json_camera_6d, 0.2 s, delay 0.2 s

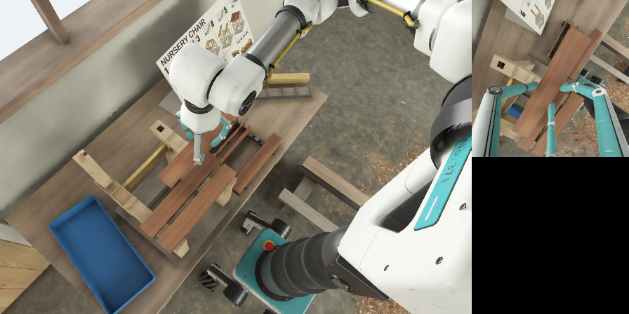R -84 -27 780, -7 39 92, 79 59 -19, 48, tips 0 -36 200, 22 16 198, -23 16 198. Base. Camera 966, 8 -40 -92
{"arm": {"position": [-0.084, -0.027, 0.780], "rotation": [0.611, -0.709, 0.353, 0.788, 0.586, -0.187], "gripper": 0.048, "thumb": [0.000, -0.036, 0.200], "index": [0.022, 0.016, 0.198], "middle": [-0.023, 0.016, 0.198]}, "base": [0.000, 0.000, 0.000]}

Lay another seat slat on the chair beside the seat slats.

{"arm": {"position": [-0.161, 0.043, 0.760], "rotation": [0.610, -0.707, 0.357, 0.788, 0.588, -0.183], "gripper": 0.033, "thumb": [0.000, -0.023, 0.197], "index": [0.024, 0.007, 0.197], "middle": [-0.025, 0.007, 0.197]}, "base": [0.000, 0.000, 0.000]}
